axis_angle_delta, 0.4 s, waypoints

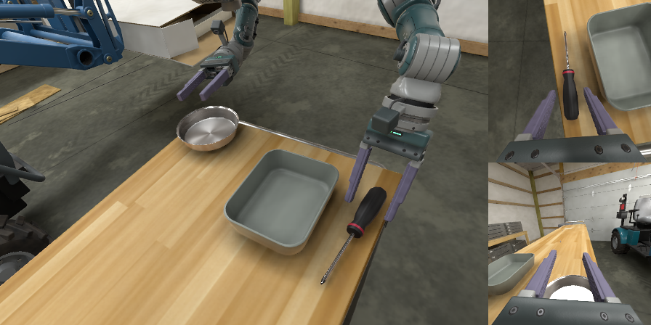R 257 65 1083, 85 53 -3, 52 -84 -16, 52. L 131 439 986, 42 13 -90, 30 -95 0, 56. Camera 419 609 1395, -30 -66 -69, -84 53 -14

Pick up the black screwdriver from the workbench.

left position: 0.0 0.0 -1.6; rotation: 0.96 0.15 0.24 0.1
